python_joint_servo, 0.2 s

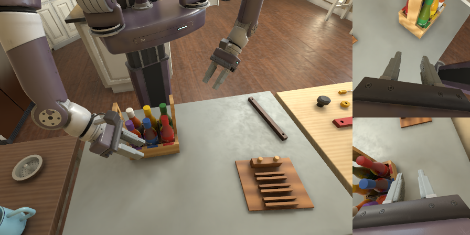R joints 33 39 39 79 63 46 31, 465 -278 191, 31 56 -77, 88 -48 0, 32. L joints 8 29 46 107 92 42 -3, 341 77 187, 8 -66 -75, -99 -13 1, 44. Torso joints 878. Base. Camera 755 -290 614, -59 29 -75, 51 86 -7
right.servo_j([0.570, 0.686, 0.688, 1.382, 1.096, 0.804, 0.540])
right.gripper.move(0.032)
left.servo_j([0.136, 0.507, 0.806, 1.869, 1.608, 0.725, -0.055])
left.gripper.move(0.044)
torso.move(0.878)
base.move(0.000, 0.000, 0.000)

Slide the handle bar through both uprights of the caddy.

right.servo_j([0.569, 0.686, 0.687, 1.382, 1.096, 0.804, 0.541])
left.servo_j([0.248, 0.505, 0.869, 1.851, 1.712, 0.722, -0.121])
